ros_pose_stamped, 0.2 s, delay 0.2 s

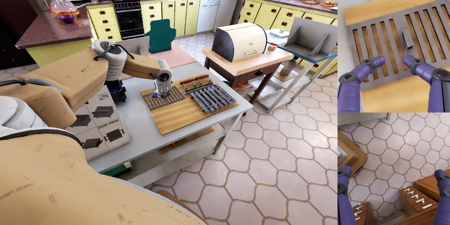R 247 -377 433, 42 11 -90, 64 -74 21, 126, tips 0 -74 146, 0 74 147. L 554 433 69, 40 42 -81, 71 -70 -1, 27, tips 0 22 146, 0 -21 147. Base. Head 34 49. Camera 82 43 612, 54 37 -75, 56 -83 0
right_pose: {position: {x: 0.2471, y: -0.3774, z: 0.4330}, orientation: {x: 0.905, y: 0.362, z: 0.221, w: 0.027}}
right_gripper: {position: 0.1261}
right_thumb: {thumb_x: 0.0000, thumb_y: -0.0744, thumb_z: 0.1461}
right_index: {index_x: 0.0000, index_y: 0.0736, index_z: 0.1467}
left_pose: {position: {x: 0.5540, y: 0.4325, z: 0.0693}, orientation: {x: -0.879, y: -0.366, z: -0.280, w: 0.121}}
left_gripper: {position: 0.0270}
left_thumb: {thumb_x: 0.0000, thumb_y: 0.0222, thumb_z: 0.1457}
left_index: {index_x: 0.0000, index_y: -0.0214, index_z: 0.1466}
base: {forward: 0.0000, left: 0.0000, turn_left: 0.000}
head: {pan: 0.600, tilt: 0.850}

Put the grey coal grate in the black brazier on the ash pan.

right_pose: {position: {x: 0.2471, y: -0.3773, z: 0.4332}, orientation: {x: 0.905, y: 0.362, z: 0.221, w: 0.027}}
left_pose: {position: {x: 0.5574, y: 0.4273, z: 0.0660}, orientation: {x: -0.880, y: -0.361, z: -0.285, w: 0.119}}
left_gripper: {position: 0.0271}
left_thumb: {thumb_x: 0.0000, thumb_y: 0.0225, thumb_z: 0.1458}
left_index: {index_x: 0.0000, index_y: -0.0217, index_z: 0.1467}
